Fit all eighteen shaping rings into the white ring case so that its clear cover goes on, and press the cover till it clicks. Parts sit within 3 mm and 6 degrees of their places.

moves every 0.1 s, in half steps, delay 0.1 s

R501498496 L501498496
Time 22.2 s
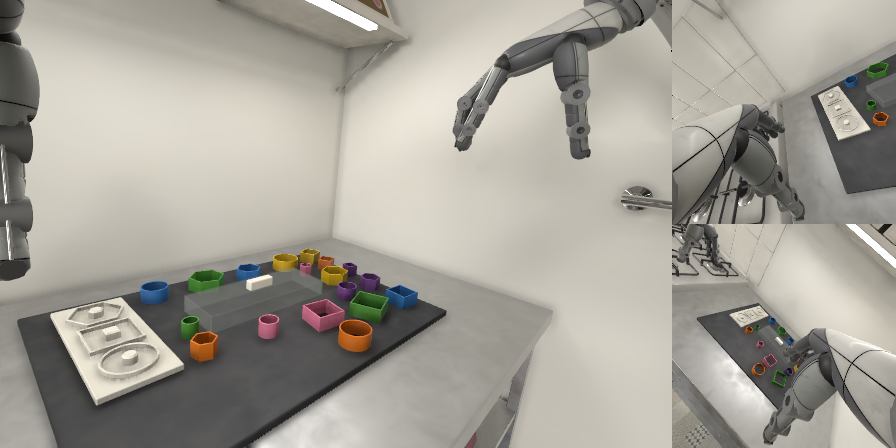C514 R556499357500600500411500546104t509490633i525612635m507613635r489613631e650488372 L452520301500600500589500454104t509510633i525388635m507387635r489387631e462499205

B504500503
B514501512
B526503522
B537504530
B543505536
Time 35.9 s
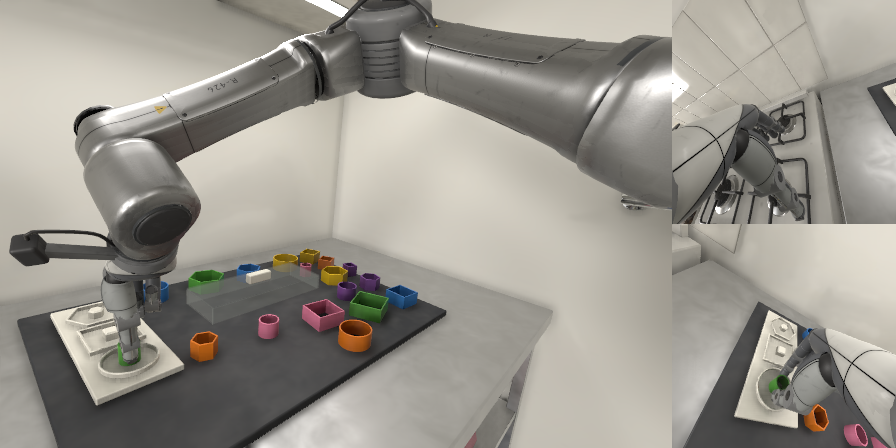C514 R443571351500600499446501584011t515532634i516568635m507549568r489547560e519473371 L413520283500600500595500470104t509510633i525388635m507387635r489387631e439499190

Rt500499500i500500499
Ri500501500
Rt500499500
Ri500501500
Rt500497500i500502500
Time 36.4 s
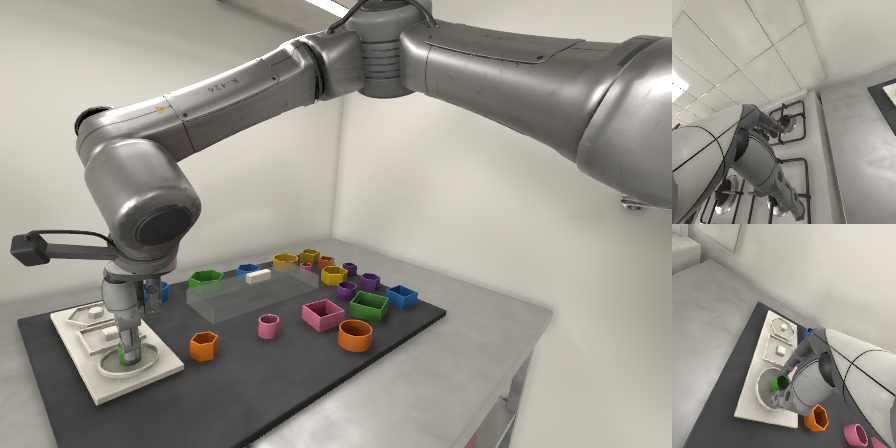C514 R443571351500600499446501584013t515530634i516570636m507549568r489547560e519473371 L413520283500600500595500470104t509510633i525388635m507387635r489387631e439499190

R500486498t499494500i500507500m500499503r500499503
R502470500m500500505r500497506
R510448512m500499508r500497507
R521438532t500501500i500500499m500499508r500498506
R534454559500502500500t500501500i500499500m500499506r500500505
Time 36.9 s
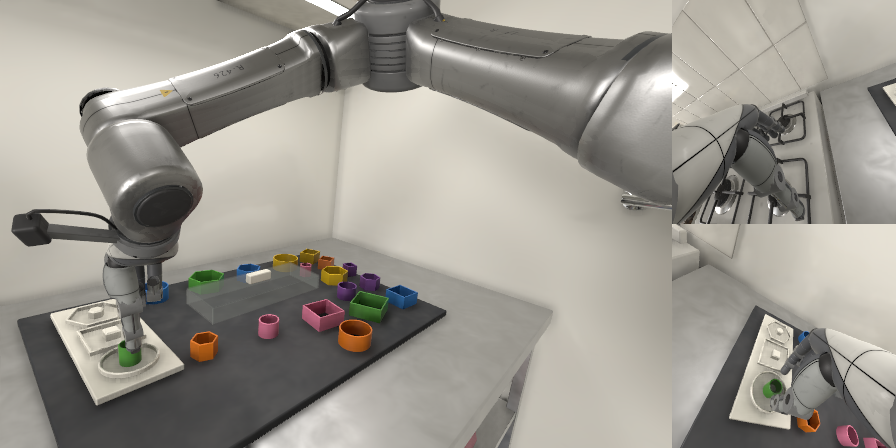C514 R444565353500600499446501584022t514524634i516577636m507548573r489544566e522470372 L413520283500600500595500470104t509510633i525388635m507387635r489387631e439499190

R546478583r500500503e571494533
R550492594m500500502e575502534
R550496594500502500500e574510531
R550498594e572512527
R551498592e569514522
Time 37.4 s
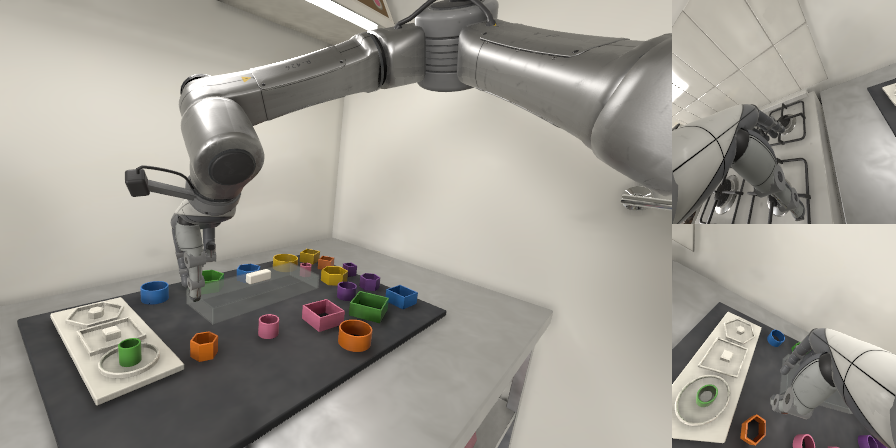C514 R456559375500600499447501585020t514525634i516576636m507547580r489544571e543468381 L413520283500600500595500470104t509510633i525388635m507387635r489387631e439499190

R551498592502502500500e566512518
R552498594e561512513
R551498592
R551496592
R552496594502502500500
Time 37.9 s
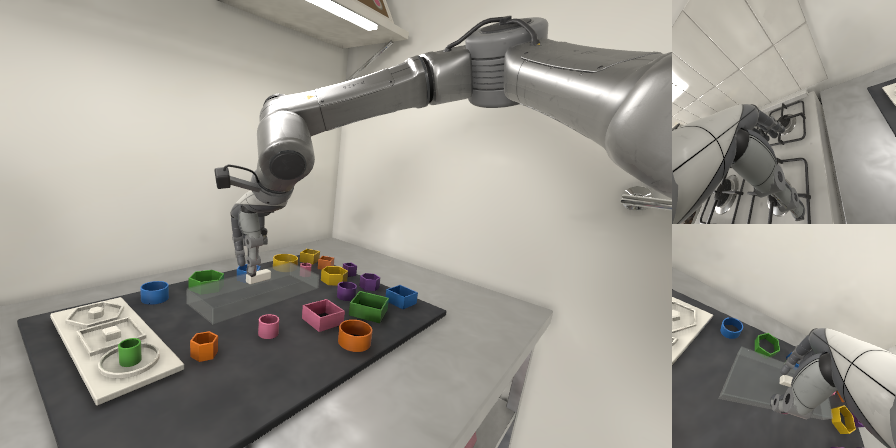C514 R469559401500600499448501585020t514525634i516576636m507547580r489544571e563472386 L413520283500600500595500470104t509510633i525388635m507387635r489387631e439499190

R551496592
R551498592
R551498592502502500500
R550502588
R545510581
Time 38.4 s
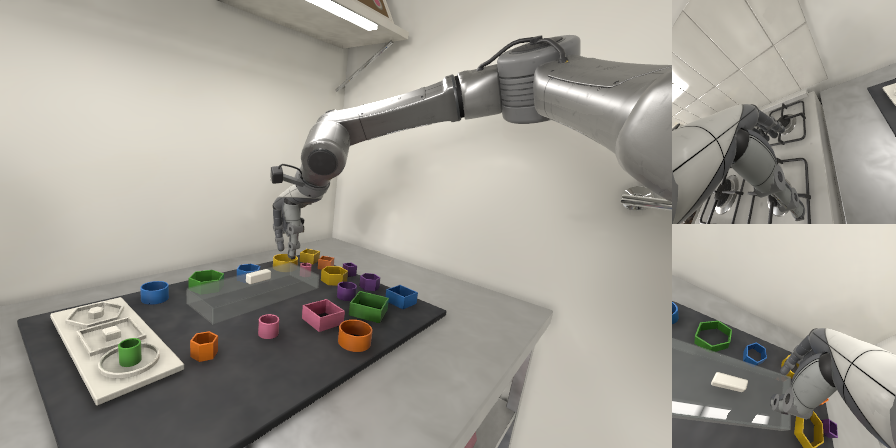C514 R484559430501600500449501586020t514525634i516576636m507547580r489544571e577476387 L413520283500600500595500470104t509510633i525388635m507387635r489387631e439499190

R536522563e493508503
R525530543
R513524520502502502500
R505518505
R502508498
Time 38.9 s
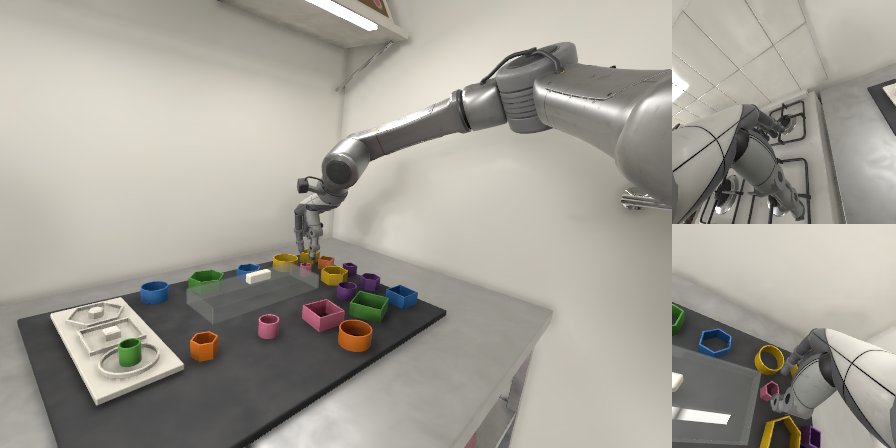C514 R491565444500600500449500586020t514525634i516576636m507547580r489544571e576478388 L413520283500600500595500470104t509510633i525388635m507387635r489387631e439499190

hold
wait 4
R501496496
hold
hold
R501506496
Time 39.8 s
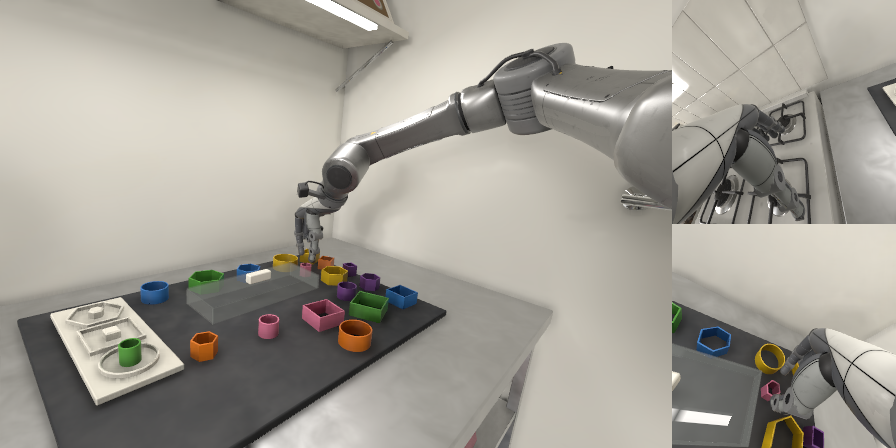C514 R491567444500600500449500586020t514525634i516576636m507547580r489544571e576479388 L413520283500600500595500470104t509510633i525388635m507387635r489387631e439499190

R501518494
R503524496500502498500
R503526496t500502500i500497500
R503520496500500500500t501505500i500494500
R503512496t501505500i500494500
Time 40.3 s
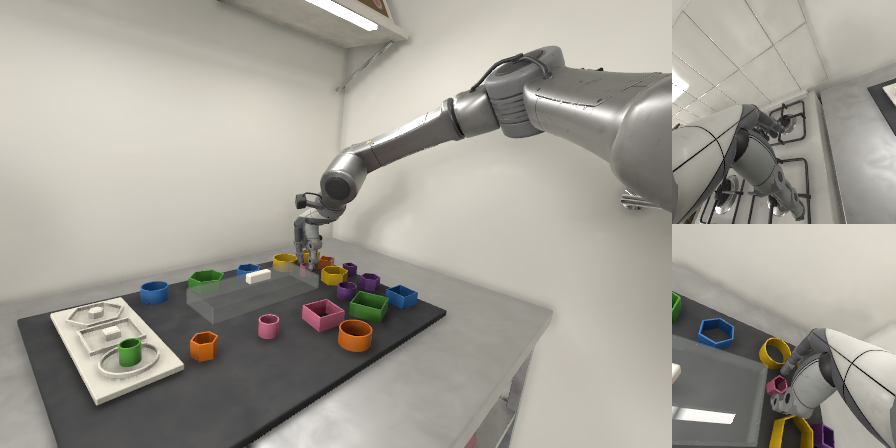C514 R491573443501600500450500587017t515527634i517573636m507547580r489544571e573480388 L413520283500600500595500470104t509510633i525388635m507387635r489387631e439499190

Rt501505500i500494500
Rt501504500i500496500
Rt500499500
R500496498t500504499i501494498
R500486498t500509498i501490497m500500497r500500497
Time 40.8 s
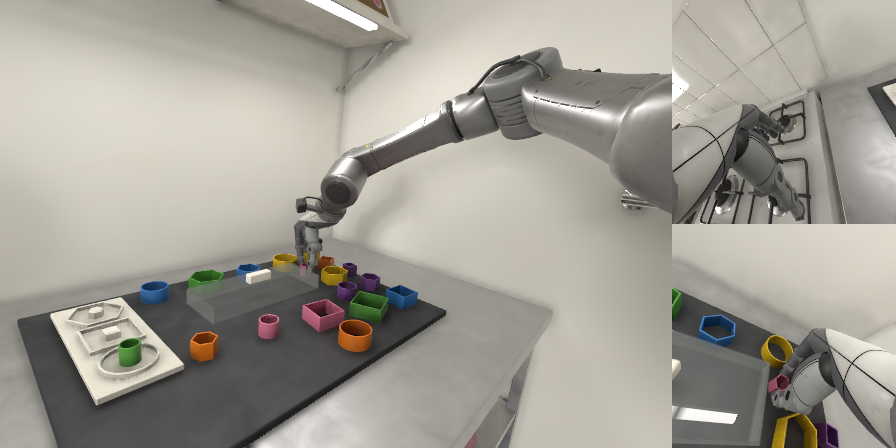C514 R491574444500600500450500587012t515530634i517568636m507547580r489544571e573480388 L413520283500600500595500470104t509510633i525388635m507387635r489387631e439499190

R501470496t501513497i502489497
R497446491t501512497m500500496r500500497
R489430484500498500500t501513497i502488497m500500497r500500497
R467430466500496500500t501512497m500500497r500500497
R446442450500494500500t501512497m500500497r500500497
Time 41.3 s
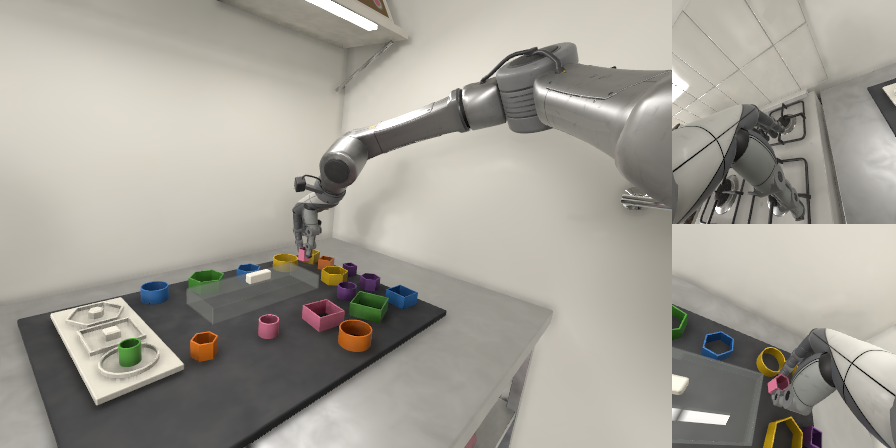C514 R489562441500600500449500586010t515531634i517567636m507547575r489544566e576478388 L413520283500600500595500470104t509510633i525388635m507387635r489387631e439499190

R432466437500492500500e454484498
R427486432500492500500t501511497m500500497r500501497
R425494430500490500500
R427498430500490500500t501511497i501489496m500500497r500501498
R427498428500492500500t501512497m500501497r500501498
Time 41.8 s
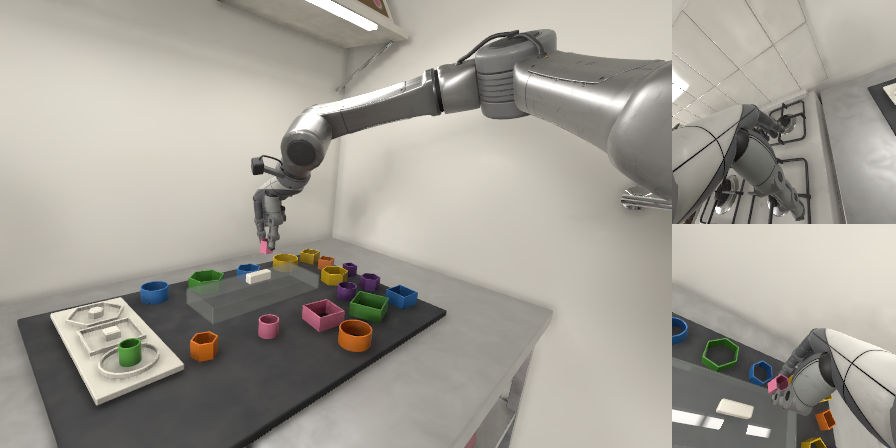C514 R470556425500600500442500582010t515531634i517567636m507547571r489545562e567474387 L413520283500600500595500470104t509510633i525388635m507387635r489387631e439499190

R427496430500492500500
R425496430500490500500e423494487
R425498430500490500500t501512497m500501499r500501499e422492482
R425496430500492500500
R429498431500492500500
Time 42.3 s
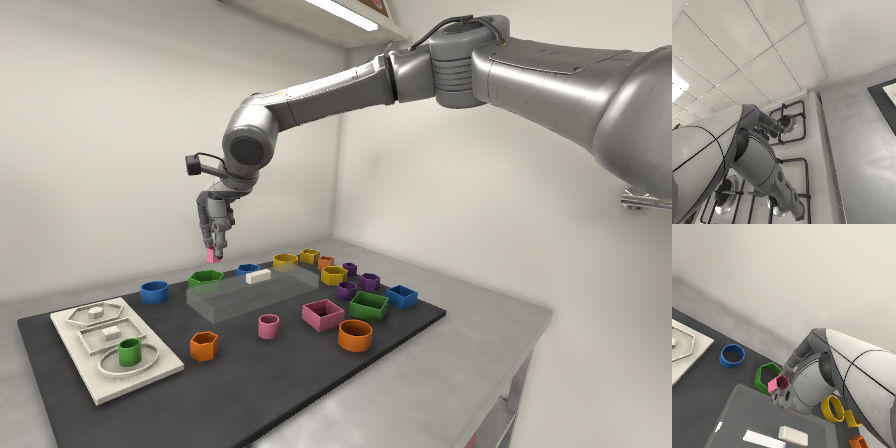C514 R449556406501600500436500577011t515531634i517567635m507549568r489546560e548472384 L413520283500600500595500470104t509510633i525388635m507387635r489387631e439499190

R427498430500490502500
R427498430500490502500
R427498430500492500500
R429500431502492500500
R433508433502492502500
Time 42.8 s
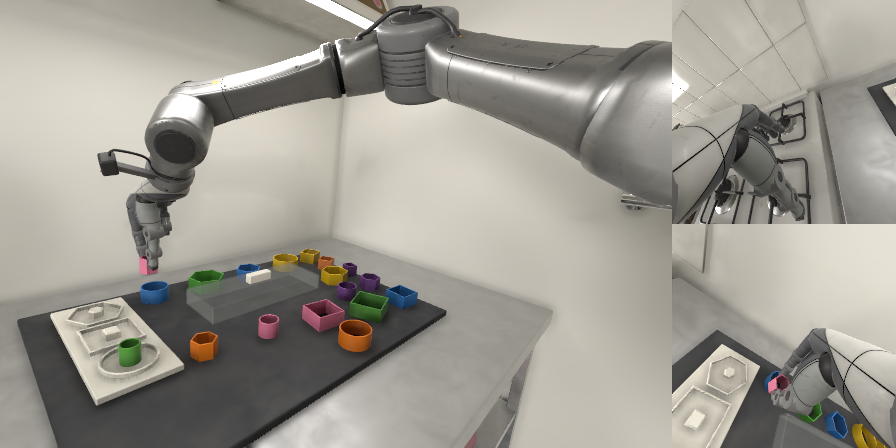C514 R426557386501600500429501571011t515531634i517567635m507549568r489546560e525474376 L413520283500600500595500470104t509510633i525388635m507387635r489387631e439499190

R441520443500492502500e431516464
R460532461e446522472
R478536476502496502500
R492530488
R499520494
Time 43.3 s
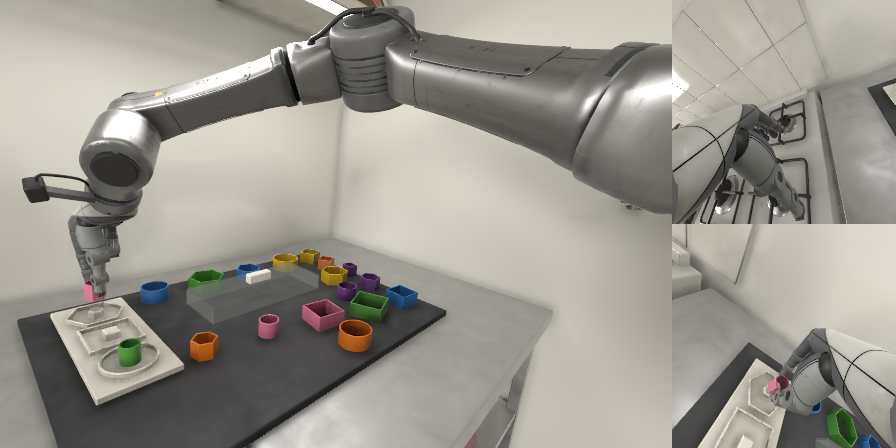C514 R416565376500600500426500567011t515531634i517567635m507549568r489546560e515477370 L413520283500600500595500470104t509510633i525388635m507387635r489387631e439499190

hold
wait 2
R502498498
hold
R504498501
hold
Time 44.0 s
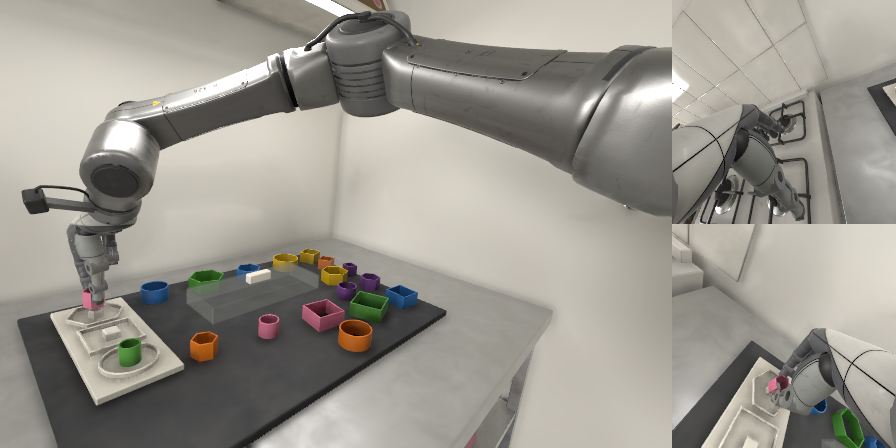C514 R416566376500600500426500567011t515531634i517567635m507549568r489546560e514479370 L413520283500600500595500470104t509510633i525388635m507387635r489387631e439499190

hold
hold
R501502496498504498500
R501508496497506495500
R501510496496504497500
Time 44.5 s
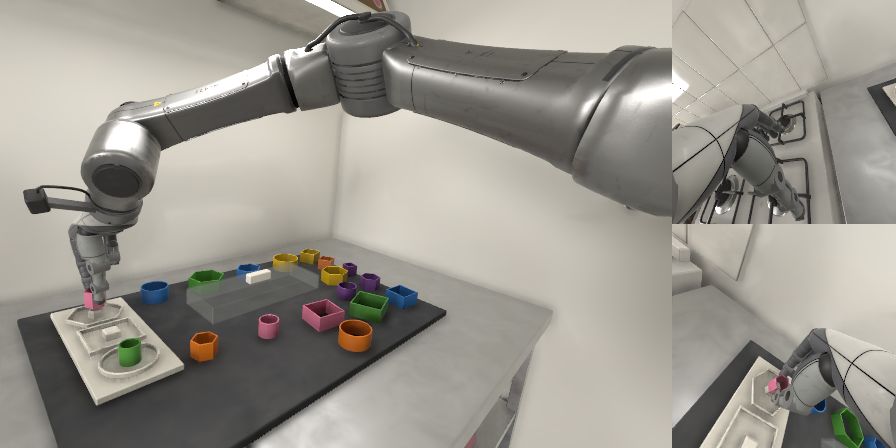C514 R416567377500600500427501568011t515531634i517567635m507549568r489546560e514479370 L413520283500600500595500470104t509510633i525388635m507387635r489387631e439499190

R500510498
R502510498
R503510496t501513496
hold
Rt501512497
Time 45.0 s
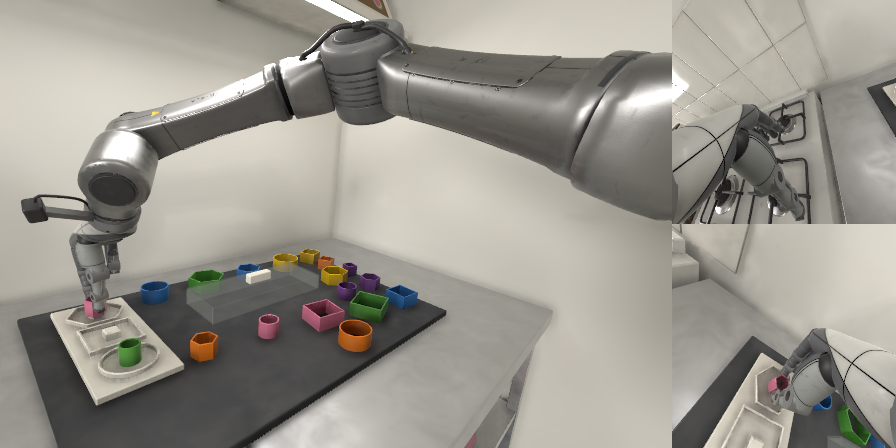C514 R416570377502600498428503569011t515531634i517567635m507549568r489546560e512481370 L413520283500600500595500470104t509510633i525388635m507387635r489387631e439499190

hold
R502498498
Rt501509498i501491498
Rt500503499i500497499
R503500496t500499500i500501500
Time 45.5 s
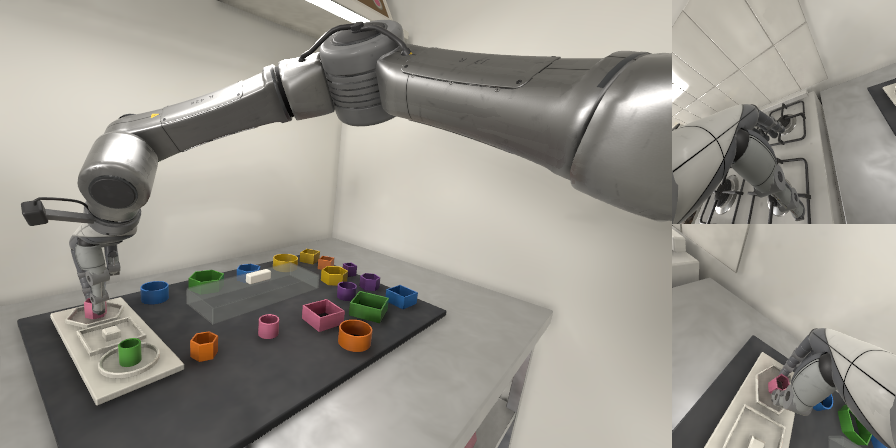C514 R416571377502600498428503569011t515531634i516568636m507549568r489546560e512481370 L413520283500600500595500470104t509510633i525388635m507387635r489387631e439499190

hold
Ri500501500
Rt500499500
R500496498t500497500i500503500
R500484498t499493500i500507500m500499503r500499503
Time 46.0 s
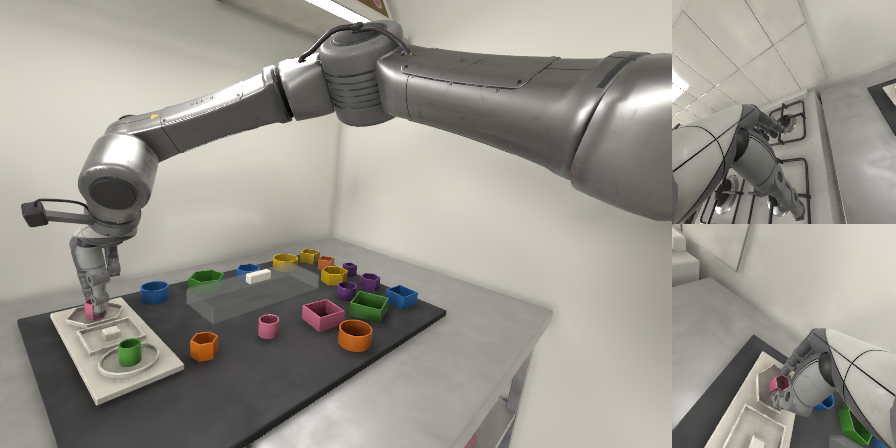C514 R416571377502600498428503569014t515529634i516570636m507549568r489546560e512482370 L413520283500600500595500470104t509510633i525388635m507387635r489387631e439499190

R504470499t499495500m500499505r500499506
R517450507t500498500m500500506r500499506
R531438518502502500500t500501500m499500507r500499506
R557450536502504500500m499500506r500499505
R578474552500506500500i500499500m500499504r500499504
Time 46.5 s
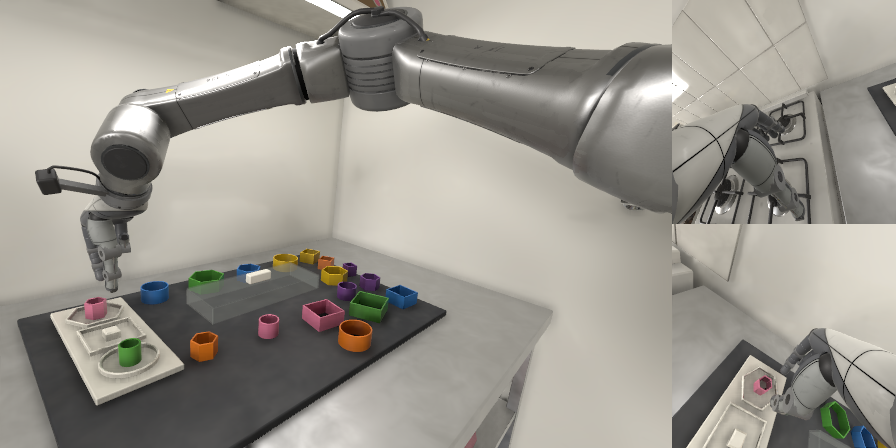C514 R420560380501600499429502570022t514525634i516577636m507548576r489544568e517476372 L413520283500600500595500470104t509510633i525388635m507387635r489387631e439499190

R587492562498506500500m500499503
R587496562500506500500m500500502e570492531
R589498560500506498500r500500501
R587496558500506498500
R589498560500506498500
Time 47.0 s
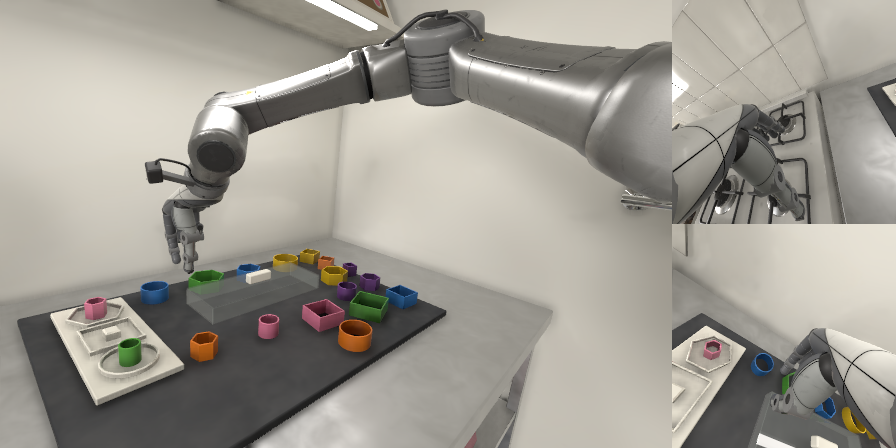C514 R444559397501600499433502574021t514525634i517576636m507547580r489544571e539472381 L413520283500600500595500470104t509510633i525388635m507387635r489387631e439499190

R589498560500506500500
R589498560500506500500
R587498560500506498500
R585498560500506498500
R587498560500506500500
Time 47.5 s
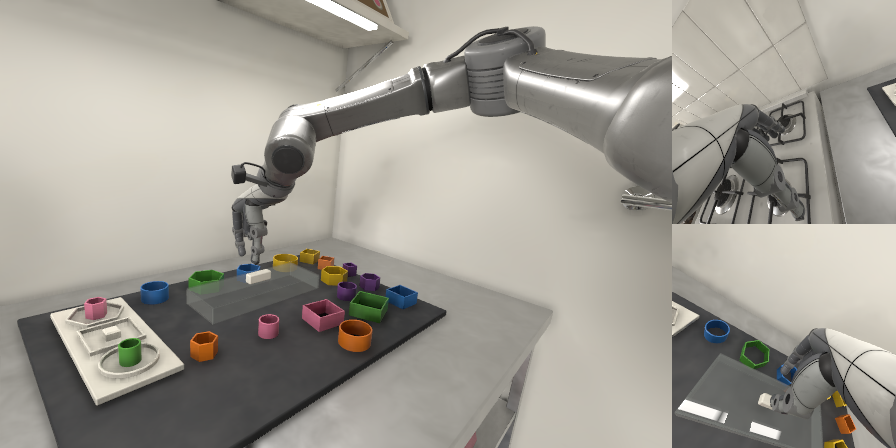C514 R468559414501600499437501578021t514525634i517576636m507547580r489544571e562474386 L413520283500600500595500470104t509510633i525388635m507387635r489387631e439499190

R589496560500506500500
R587496560502506500500
R587498560502508500500
R587498560500506500500
R587496560500506500500
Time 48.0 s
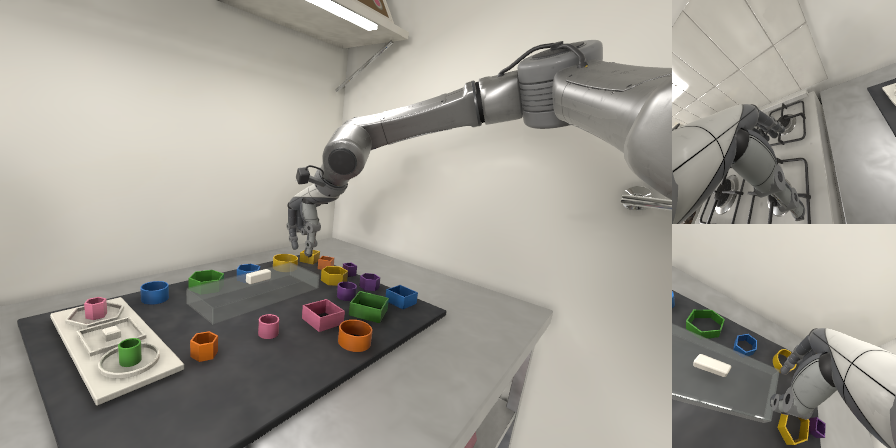C514 R494559433500600499442501581021t514525634i517576636m507547580r489544571e586477386 L413520283500600500595500470104t509510633i525388635m507387635r489387631e439499190

R587498560502506500500
R582506555502506500500
R576514552500506500500
R558526539500504500500
R538534525
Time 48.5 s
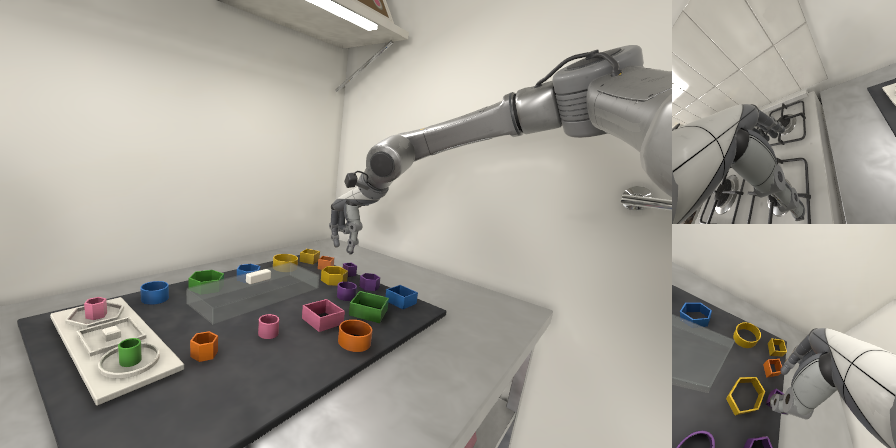C514 R513561448500600499446501584021t514525634i517576636m507547580r489544571e596478384 L413520283500600500595500470104t509510633i525388635m507387635r489387631e439499190

R518528511502502500500
R508520501
R503508496
hold
hold
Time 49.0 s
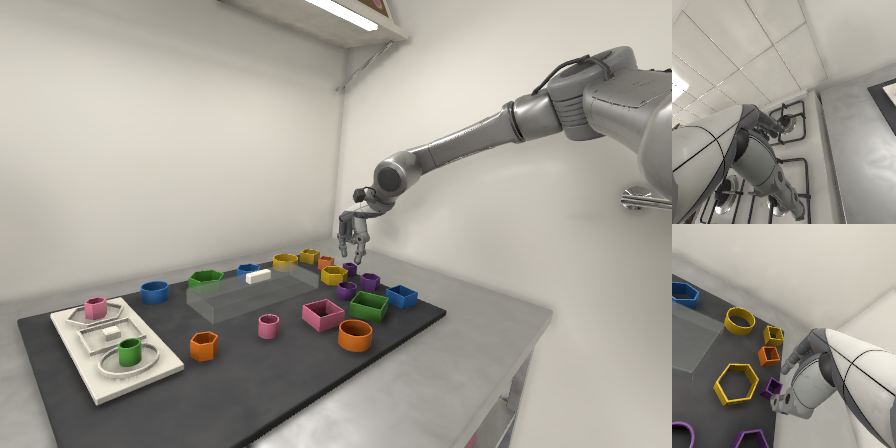C514 R517568450500600500447500585021t514525634i517576636m507547580r489544571e595479384 L413520283500600500595500470104t509510633i525388635m507387635r489387631e439499190

hold
hold
R499496496
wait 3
R503504496
R503514496
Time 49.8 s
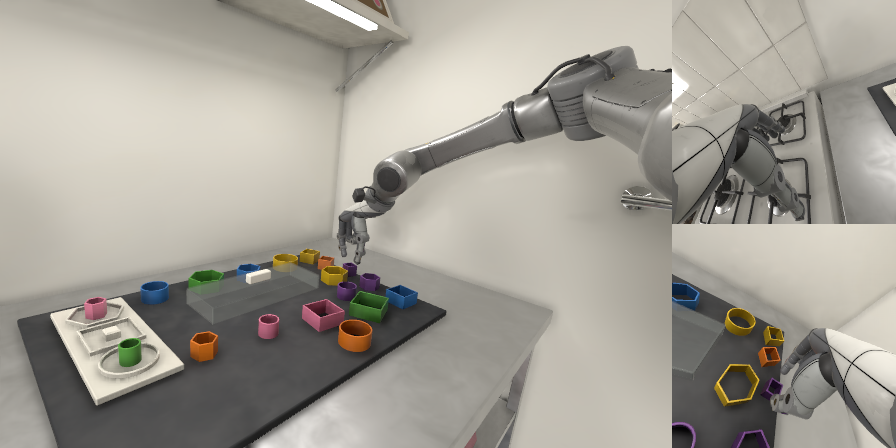C514 R517568450500600500447500585021t514525634i517576636m507547580r489544571e595479384 L413520283500600500595500470104t509510633i525388635m507387635r489387631e439499190

R503520496
R503522496t500501500i499498500
R503518496t501505500i500494500
R500510498
R500502498i500494500
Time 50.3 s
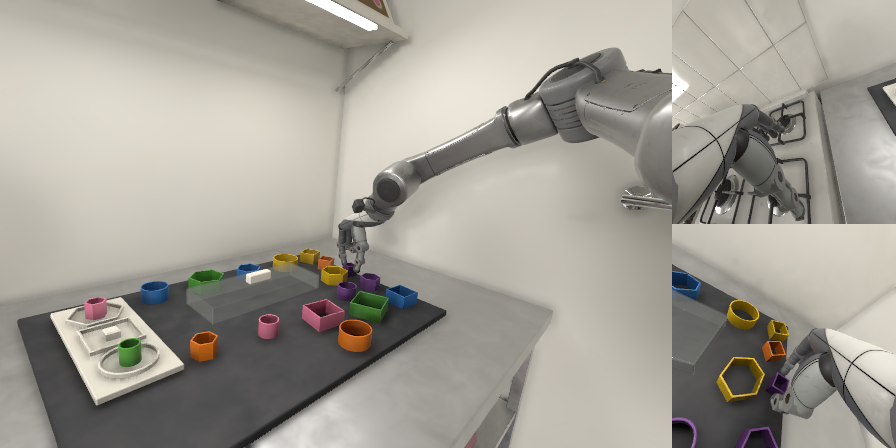C514 R517574450500600500447500585016t515528634i516573636m507547580r489544571e593480385 L413520283500600500595500470104t509510633i525388635m507387635r489387631e439499190

R501498496t501504500i500495500
hold
R501494496t500500499i500497499
R501484496t500504499i501493498m500500499r500500499
R499468496t501509498i502489497m500500496r500500497
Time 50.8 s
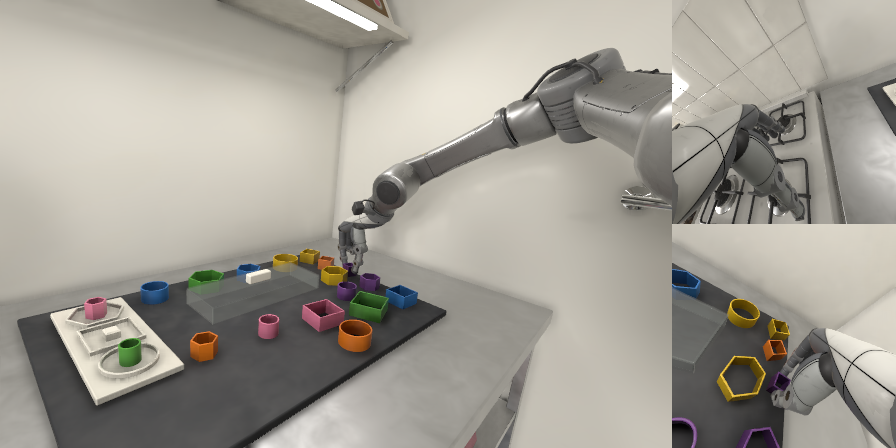C514 R517574450500600500447500585012t515530634i516569636m507547580r489544571e593480385 L413520283500600500595500470104t509510633i525388635m507387635r489387631e439499190

R494442489t501512497i502489496
R483422479500498500500t501512497i501489497m500500497r500500497
R463428457500496500500t501512497m500500497r500500497
R442448439500494500500t501512497m500500497r500500497
R429472429498494500500t501512497m500500497r500500497
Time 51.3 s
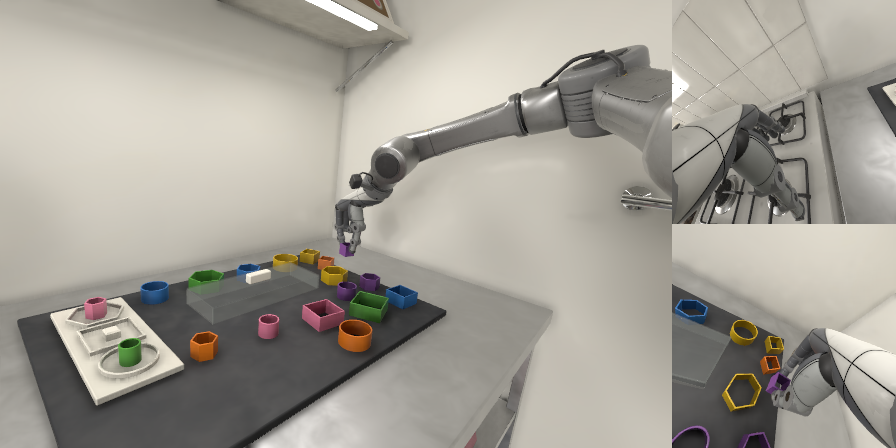C514 R511558444499600501445499584011t515531634i517567635m507548575r489544567e597478384 L413520283500600500595500470104t509510633i525388635m507387635r489387631e439499190

R424490422498494498500t501512497m500500497r500501497
R423496419500492498500t501512497m500500497r500501497
R425498420500492500500t501512497m500500497r500501497
R427498420498494500500t501512497m500500497e435490509
R424496422498492500500t501512497m500501497r500501498
